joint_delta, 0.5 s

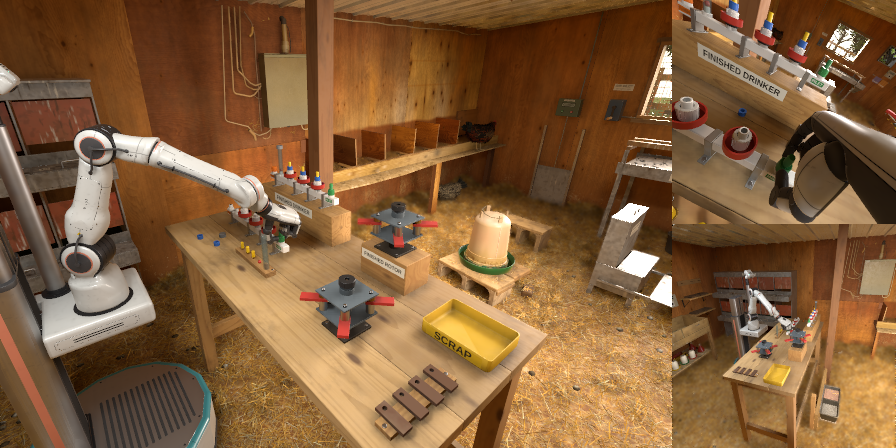R joints 30 13 104 32 47 -70, 636 -186 925, 4 18 -98, 100 2 4, 8, tips 25 46 154, 26 87 156, 9 64 89, -14 61 80, -31 59 72. Torso joints 402. Base. Camera 77 -1236 1522, 56 72 -41, 79 -61 0

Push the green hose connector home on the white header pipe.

R499498498491508506492t500505499i500495499m500500501r499500500l501500501 B500500500
